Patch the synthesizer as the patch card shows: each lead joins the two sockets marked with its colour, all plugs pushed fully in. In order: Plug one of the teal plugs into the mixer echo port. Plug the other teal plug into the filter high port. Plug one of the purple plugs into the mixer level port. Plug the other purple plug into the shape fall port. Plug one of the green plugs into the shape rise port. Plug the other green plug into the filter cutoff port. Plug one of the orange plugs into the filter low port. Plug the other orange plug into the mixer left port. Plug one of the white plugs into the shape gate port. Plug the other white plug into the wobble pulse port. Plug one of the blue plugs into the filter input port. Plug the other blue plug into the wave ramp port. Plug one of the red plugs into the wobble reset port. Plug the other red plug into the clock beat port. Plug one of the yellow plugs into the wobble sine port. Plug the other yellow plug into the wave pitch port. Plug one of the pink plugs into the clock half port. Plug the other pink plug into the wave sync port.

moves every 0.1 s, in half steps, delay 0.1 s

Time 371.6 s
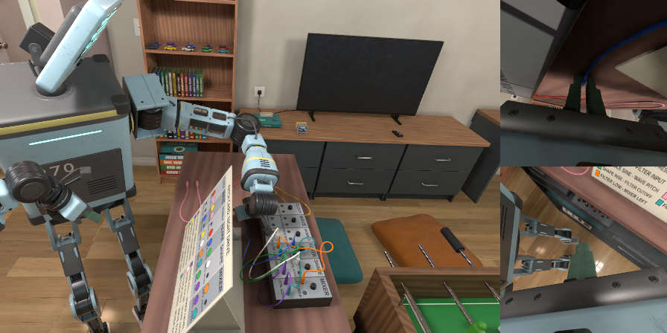C534 R407654400533585541578500438000e328621332 L503697457472577558410500456009e502628496

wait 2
L506488501493500496500
L514472503485500493500
L523456505474504488500
L532450503463508484500
L535448500457514482500
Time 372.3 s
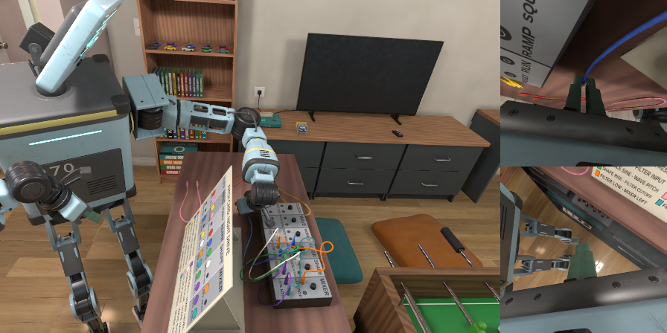C534 R408654400533585541578500438000e328621332 L506691458477584549410500457009e502623503

L531452497454520484500
L530458494452524483500
L526464492454526486500
L523470489453526490500
L521472486453528492500
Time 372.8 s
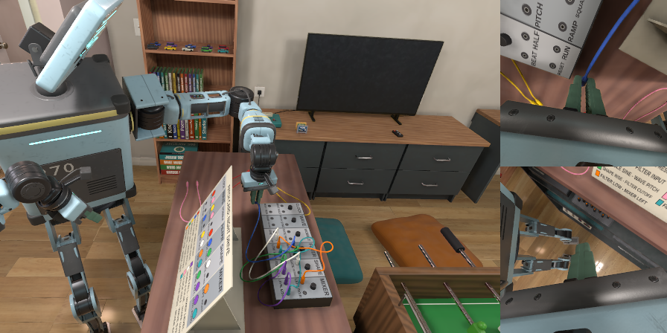C534 R407654400533585541578500438000e328621332 L515679456497599510403500475009e495612524

L522474484452526493500
L520478482449526497500
L521484480449524499500
L521490478449520501500e475498529
L524496477446518502500e483512521
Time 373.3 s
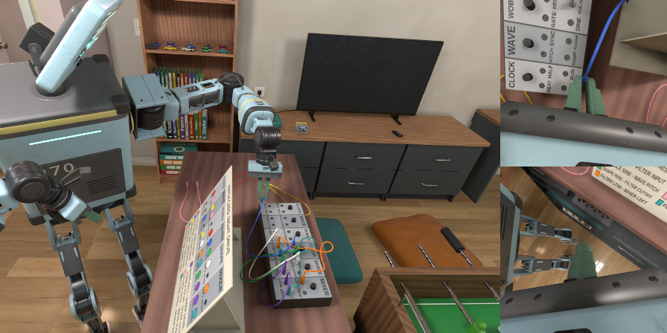C534 R407654400533585541578500438000e328621332 L521672452499593464400499501009e485604538

L524502475446516502500e494518509
L526512477452514504500e505516495
L525522481460512505500
L521526486475506503500
L516522491488502499500
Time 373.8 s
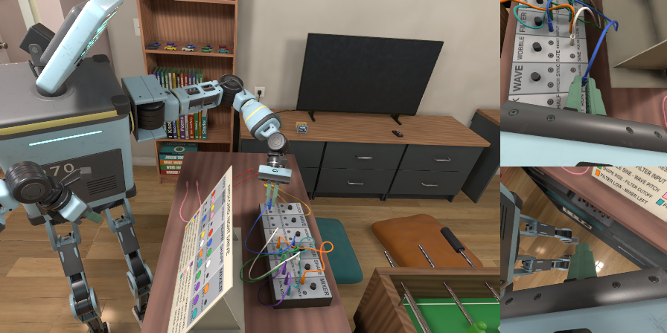C534 R407655400532585541578500438000e328621332 L528675446489568428401499515009e485609538

L507516497
hold
hold
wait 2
L500502500
L500506498498500500500
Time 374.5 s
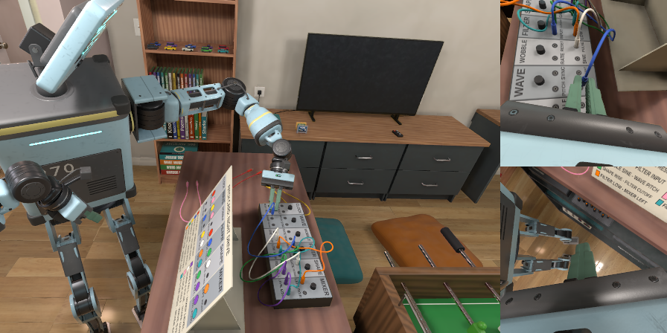C534 R407654400533585541578500438000e328621332 L530678445488565425401500515009e487610536

L500508498
L500510500498500500500
L500510500
L500510498
L500510498
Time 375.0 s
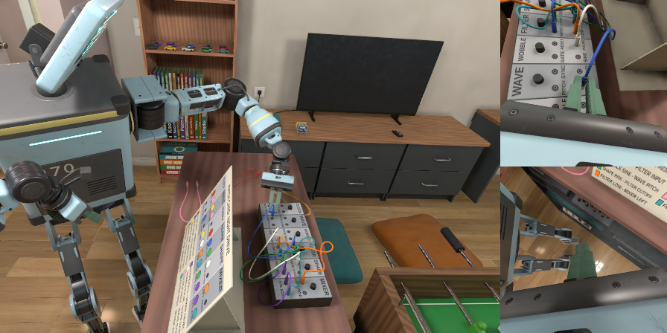C534 R407654400533585541578500438000e328621332 L530680445488563424401500515009e487611536

L500512500
L500516500
L500516498
L500518500
L500520500
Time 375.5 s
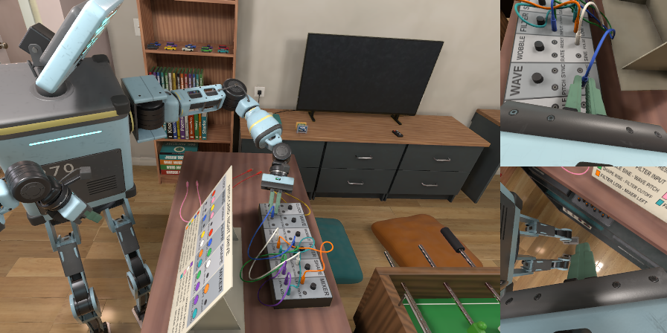C534 R407654400533585541578500438000e328621332 L530682445488563423401501515009e488611535

L500500498502500500500
hold
hold
hold
hold
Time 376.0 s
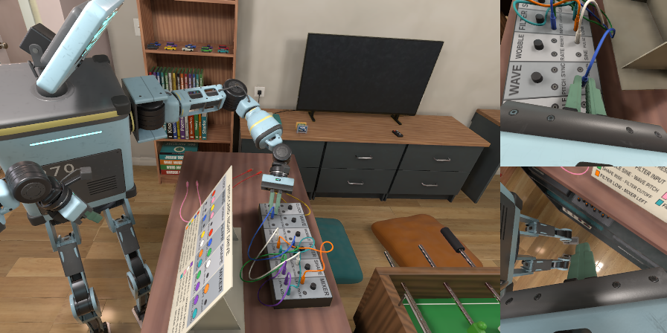C534 R408654400533585541578500438000e328621332 L530682445488564424401500516009e488611535

hold
L500502500
L500506500
hold
hold
hold
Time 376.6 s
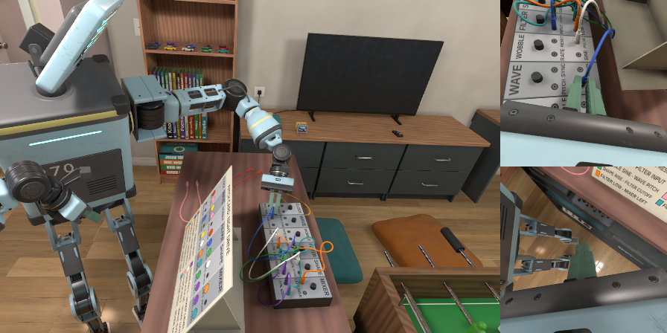C534 R407654400533585541578500438000e328621332 L530682445488563423401500515009e488611535

L500512500
L502516500502500500500
L502522502504500501500
L502528502506500499500
L502528502
hold
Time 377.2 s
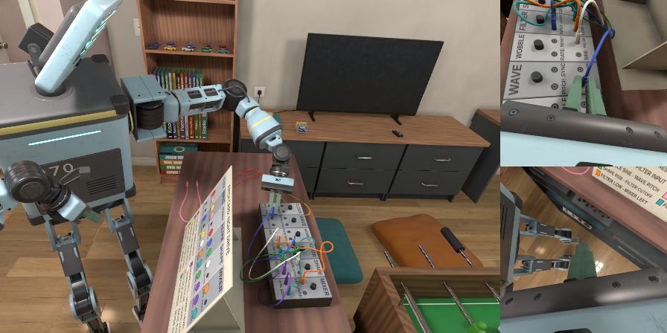C534 R407654400533585541578500438000e328621332 L530682445488562423401500515009e488611534

hold
hold
L502528502
L501532504
L501536504504500499500
L503536505
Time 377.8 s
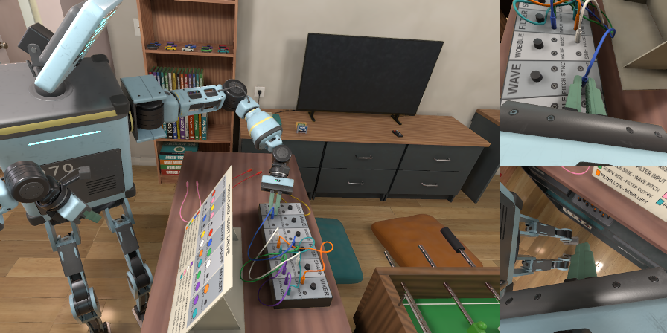C534 R407654400533585541578500438000e328621332 L530683445488562422401501515009e488611534

L503534505
hold
hold
L503520505
L503508505510500500510
L503506503508500500508
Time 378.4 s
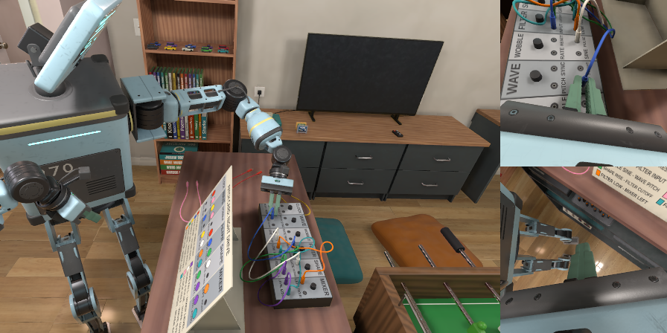C534 R407654400533585541578500438000e328621332 L530683445488561422401501516009e488611534

L502500500
hold
hold
L500502500
hold
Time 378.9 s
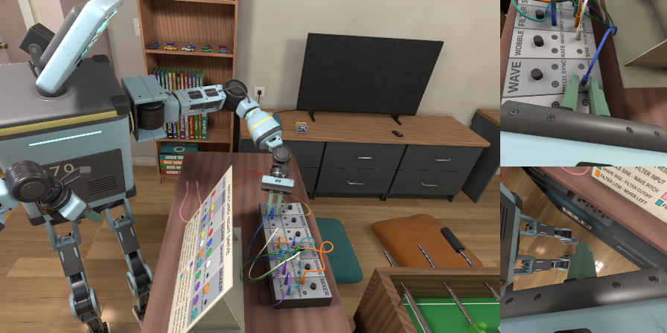C534 R407654400533585541578500438000e328621332 L530684446488564424401501516017e488611534

hold
hold
hold
L500484510504500501500
L502462521508500502500
L505440534513500499500
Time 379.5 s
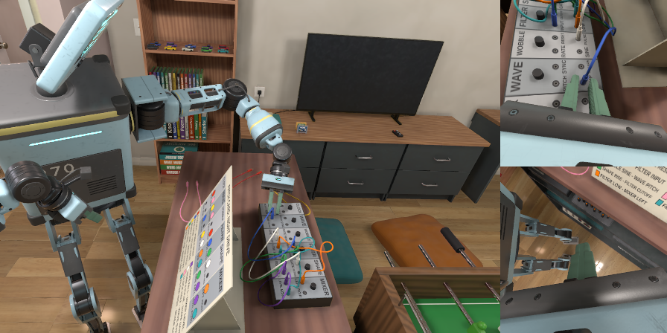C534 R408654400533585541578500438000e328621332 L531681447488565425401500516017e488611535

L505428540517500498500
L505424542519500498500
L506428538517500498500
L506442530513500499500
L505460522508500500500
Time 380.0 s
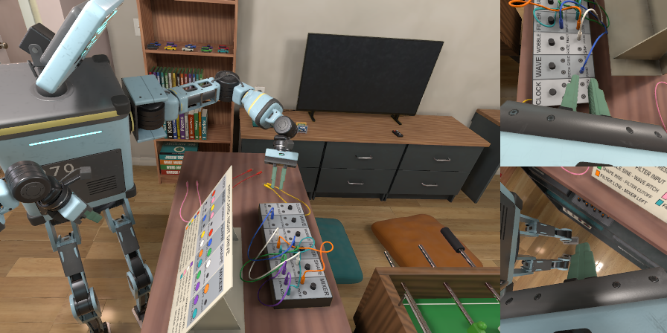C534 R407654400533585541578500438000e328621332 L532660458490576436401500515017e480604543

L504480511504502499500
hold
L500500500500500500500
hold
L500500502502500500519
L495498515511500498500
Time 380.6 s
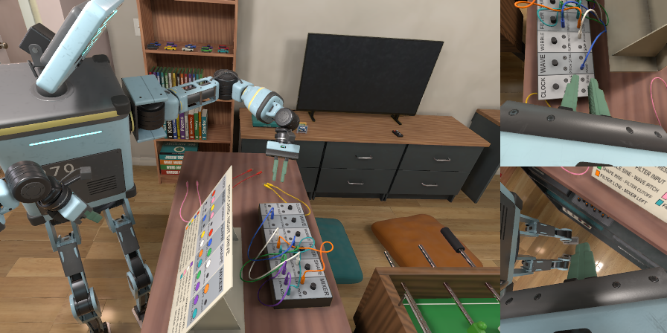C534 R407654400533585541578500438000e328621332 L533658459490578438401500516017e480604543

L489494530521498497500e487494511
L480490551534496495500
L475486566544496494500
L473488576553496493500
L474490580555496494500
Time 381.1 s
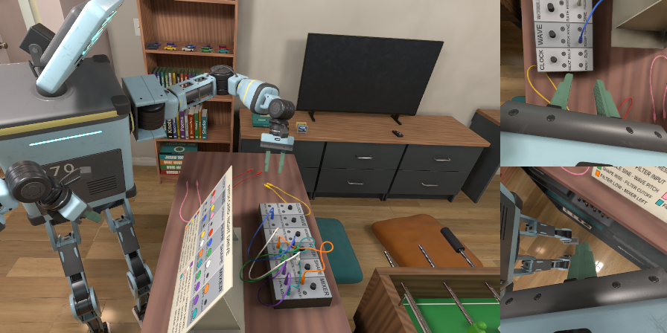C534 R407654400533585541578500438000e328621332 L527655474496595468401500513036e475599547

L474496582555496494500
L473500584555496494500e489478504
L473506586556494496500
L475514587556494496500
L475522587554494496500
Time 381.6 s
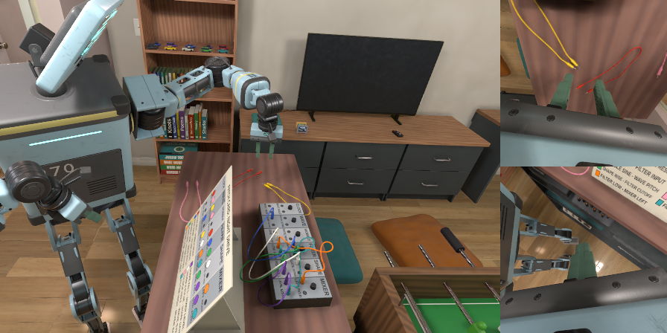C534 R407654400533585541578500438000e328621332 L521655495501599515400500508036e472593548

L475526587554494498500
L476528581551494499500
L478526571545494500500e513496489
L482520553535496500500
L488512536525498499500
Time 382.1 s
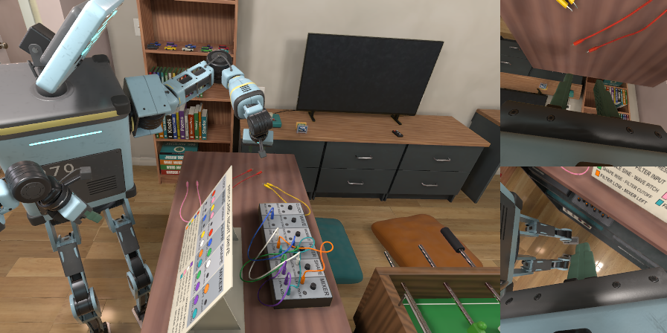C534 R407654400533585541578500438000e328621332 L514662517501582558400499503036e473587545

L494506519513498499500
L499502506
hold
hold
L503514503500512502500
L508530508500524502500
